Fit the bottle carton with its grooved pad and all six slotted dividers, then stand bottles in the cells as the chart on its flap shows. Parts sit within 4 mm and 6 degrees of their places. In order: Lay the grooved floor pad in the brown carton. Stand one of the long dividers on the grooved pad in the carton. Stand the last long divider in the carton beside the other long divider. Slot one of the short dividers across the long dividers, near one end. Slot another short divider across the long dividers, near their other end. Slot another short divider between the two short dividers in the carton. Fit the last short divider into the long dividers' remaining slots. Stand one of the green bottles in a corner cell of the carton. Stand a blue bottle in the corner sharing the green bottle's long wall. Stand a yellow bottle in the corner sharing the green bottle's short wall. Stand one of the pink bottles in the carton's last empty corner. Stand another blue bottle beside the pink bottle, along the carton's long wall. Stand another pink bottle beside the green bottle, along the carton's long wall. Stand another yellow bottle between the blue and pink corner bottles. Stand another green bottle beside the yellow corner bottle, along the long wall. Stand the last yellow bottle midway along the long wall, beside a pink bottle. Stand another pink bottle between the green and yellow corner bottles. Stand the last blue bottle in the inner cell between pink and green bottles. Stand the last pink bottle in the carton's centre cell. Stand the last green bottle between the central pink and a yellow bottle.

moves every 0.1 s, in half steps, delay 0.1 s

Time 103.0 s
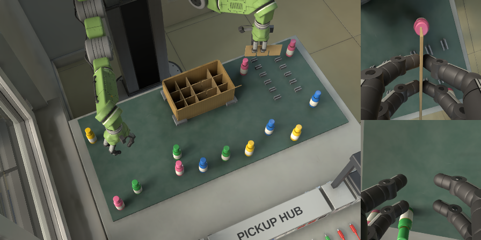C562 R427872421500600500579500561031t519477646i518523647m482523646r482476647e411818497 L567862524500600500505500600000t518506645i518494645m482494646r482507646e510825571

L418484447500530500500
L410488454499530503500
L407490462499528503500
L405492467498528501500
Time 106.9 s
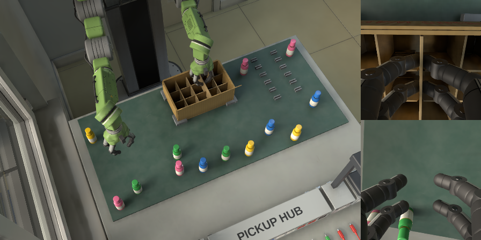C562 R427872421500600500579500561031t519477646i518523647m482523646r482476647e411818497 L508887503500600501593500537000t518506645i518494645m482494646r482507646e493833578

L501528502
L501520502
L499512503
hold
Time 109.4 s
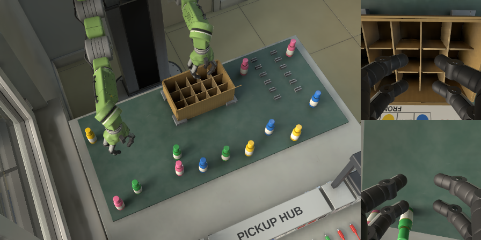C562 R427872422500600500579500561031t519477646i518523647m482523646r482476647e411818497 L509865500501600498593500537030t518523646i518477646m482477647r482523646e494826573

L527438427
Re501502497 L526448420496500500500e518442426
L528456415493500499500
L527472412490500497500
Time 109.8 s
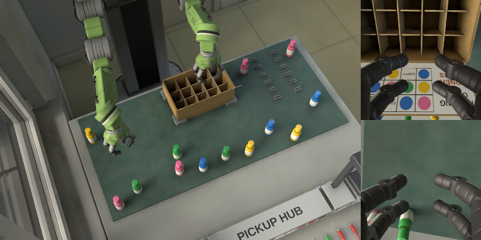C562 R427872421500600500579500561031t519477646i518523647m482523646r482476647e411819497 L515852484501600497593500537030t518523646i518477646m482477647r482523646e498815557

L524488409490500496500
L522502405490498496500
L522514405488498496500
L520522406488500496500
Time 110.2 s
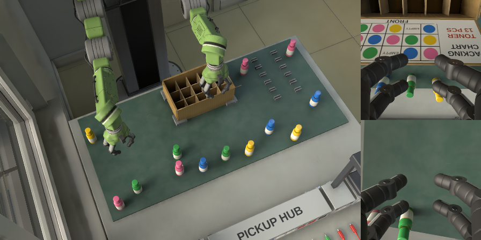C562 R427872421500600500579500561031t519477646i518523647m482523646r482476647e411819497 L521848464504600492593500538030t518523646i518477646m482477647r482523646e502810540

L517528409485500495500
L514534410483500494500
L513542415483500494500
L509556425480498493500
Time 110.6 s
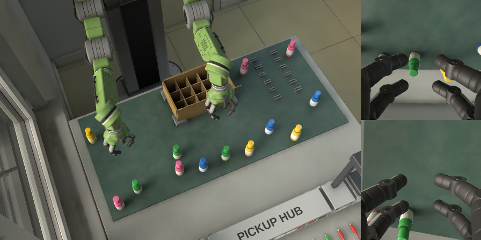C562 R427872421500600500579500561031t519477646i518523647m482523646r482476647e411819497 L526854443507598484593499538030t518523646i518477646m482477647r482523646e505808527

L504570440477498492500
L501570465481500495500
L498562486486500497500
L499546498490500497500
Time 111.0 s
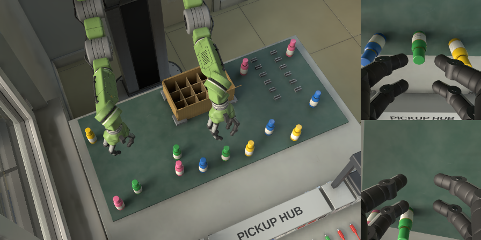C562 R427873421500600500579500561031t519477646i518523647m482523646r482476647e411819497 L528868429512595473592499538030t518523646i518477646m482477647r482523646e505809522

L499530503
L499514503
hold
L499500503498500501500
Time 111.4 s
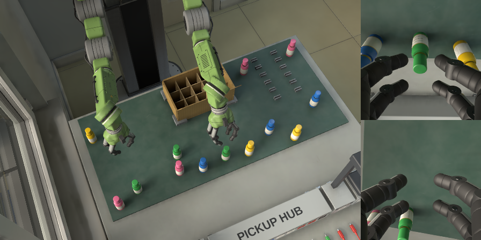C562 R427872422500600500579500561031t519477646i518523647m482523646r482476647e411819497 L528875428513594469592500538030t518523646i518477646m482477647r482523646e504812523

L501498504
hold
hold
hold
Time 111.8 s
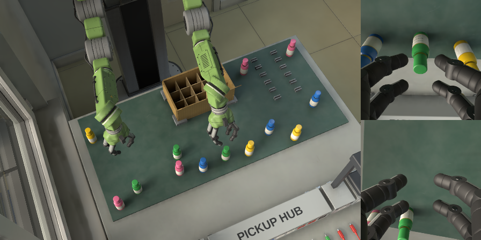C562 R427872421500600500579500561031t519477646i518523647m482523646r482476647e411819497 L528875428513594469592500538030t518523646i518477646m482477647r482523646e504813524

L500510500
L501522497
L503532497
L502538495
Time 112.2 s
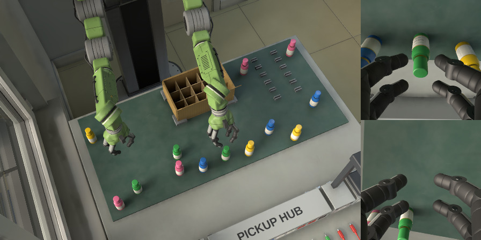C562 R427872421500600500579500561031t519477646i518523647m482523646r482476647e411819497 L528878427513594469592500538030t518523646i518477646m482477647r482523646e504812523

L502538495
L504536494
L504528499e504488483
L502516499
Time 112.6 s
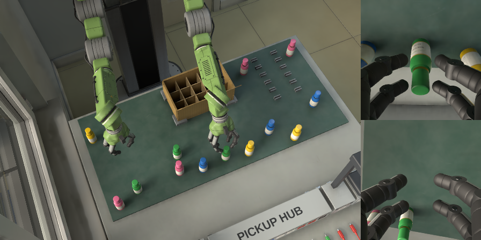C562 R427872421500600500579500561031t519477646i518523647m482523646r482476647e411819497 L529887425513594469592500538030t518523646i518477646m482477647r482523646e505809519

hold
hold
hold
hold
hold
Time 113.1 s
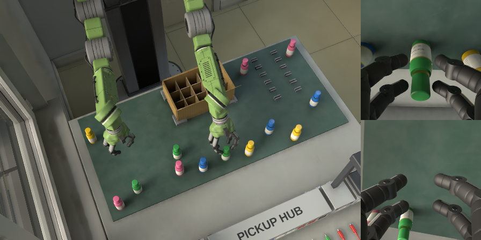C562 R427872421500600500579500561031t519477646i518523647m482523646r482476647e411819497 L529889424513594469592500538030t518523646i518477646m482477647r482523646e506808517

hold
L500498506
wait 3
Lm500507500r500493500
hold
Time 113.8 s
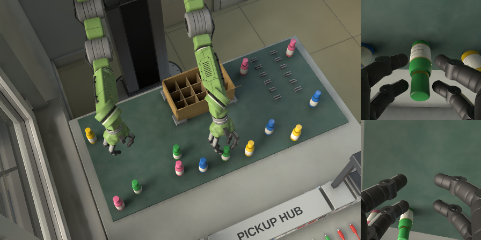C562 R427872421500600500579500561031t519477646i518523647m482523646r482476647e411819497 L529889425513594469592500538030t518523646i518477646m482477647r482523646e506809518

hold
Lm500504500
Lm500506499r500495500
Lm500508499r500493500
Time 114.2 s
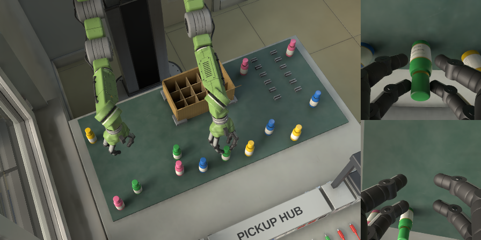C562 R427872421500600500579500561031t519477646i518523647m482523646r482476647e411819497 L529889425513594469592500538030t518523646i518477646m482482647r482519647e506809518

Lm500509498r500491499
Lm500511497r500490498
Lm500511496r500489496
Lr500490496
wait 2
L500486504
L500472504500504500500
